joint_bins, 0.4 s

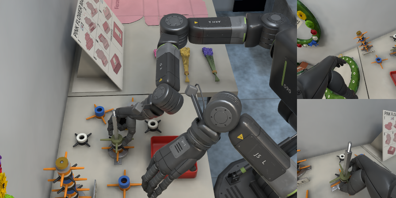R joints 98 27 -93 93 43 -93 141, 645 -136 72, 45 21 -87, 43 -90 1, 28, tips 15 17 124, 15 77 125, 6 43 74, -10 41 66, -21 39 60. L joints 102 31 -61 90 61 -98 49, 599 147 239, 0 0 -100, -100 0 0, 96, tips 15 12 123, 21 -106 124, 4 -106 125, -13 -107 122, -28 -104 102. Torso joints 186. Camera 811 560 973, -25 -65 -72, -93 37 -1

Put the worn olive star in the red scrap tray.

128 127 128 126 128 127 128 43 128 137 128 128 119 128 128 128 128 128 128 128 128 128 128 128 128 128 128 128 128 128 255 128 128 128 128 128 128 128 128 128 128 128 128 128 128 128 128
